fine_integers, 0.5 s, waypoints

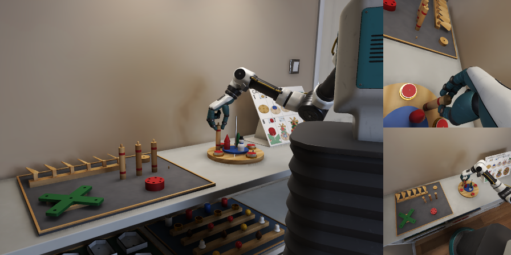R 509 -412 947, -2 -1 -100, 85 52 -2, 14, tips 15 32 125, 24 62 126, 6 62 125, -10 40 65, -21 39 59. Base. Camera 68 797 1205, 42 -89 -20, -91 -43 0
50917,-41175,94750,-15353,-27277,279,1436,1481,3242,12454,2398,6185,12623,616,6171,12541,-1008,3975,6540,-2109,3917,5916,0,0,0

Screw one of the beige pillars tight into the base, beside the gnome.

51020,-41167,94853,-10555,-29476,60,0,1501,3959,12284,2321,5590,12441,614,5875,12434,-1026,3993,6333,-2108,3917,5695,-6,-16,-4
